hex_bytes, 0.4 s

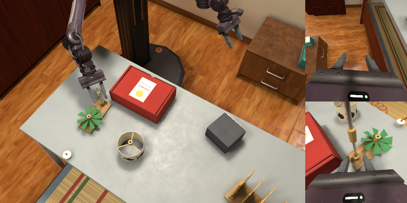R -263 1158 688, 31 71 -63, -90 0 -44, 42. L 377 1108 969, 45 76 -46, -71 0 -70, 60. Base. Camera 1205, -2 87 50, 100 2 0

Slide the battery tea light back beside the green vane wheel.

8098C35A07D37D982A73B800800800800800800738800800800
